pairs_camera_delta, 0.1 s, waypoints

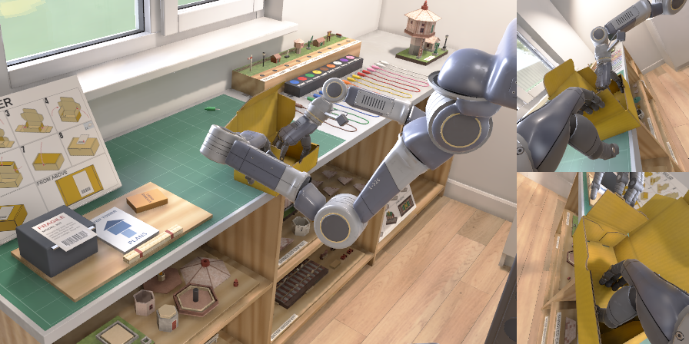R 93 -21 1632, -8 86 51, -92 13 -37, 42, tips 16 21 123, 20 77 125, 4 80 125, -12 79 122, -28 81 109. L -1 -14 1448, 11 61 79, -39 75 -53, 73, tips 15 -4 124, 21 -90 126, 4 -93 125, -12 -91 122, -28 -92 108. Base. Camera 1572, 6 -86 -50

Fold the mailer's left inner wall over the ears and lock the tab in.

R: position x=+4 y=+15 z=+8 rotation rx=+0.0 ry=+0.6 rz=-0.7 grip=+15 thumb thumb_x=-2 thumb_y=-15 thumb_z=+2 index index_x=+1 index_y=+3 index_z=+1 middle middle_x=+0 middle_y=-1 middle_z=+0 ring ring_x=+0 ring_y=+0 ring_z=+0 little little_x=+1 little_y=-1 little_z=+0 | L: position x=+2 y=-7 z=+17 rotation rx=+0.1 ry=-0.5 rz=-0.3 grip=-5 thumb thumb_x=+0 thumb_y=-7 thumb_z=+0 index index_x=+1 index_y=+2 index_z=+0 middle middle_x=+0 middle_y=+3 middle_z=+0 ring ring_x=+0 ring_y=+5 ring_z=+0 little little_x=+1 little_y=+3 little_z=+1 | base forward=+0 left=+0 turn_left=+0.0
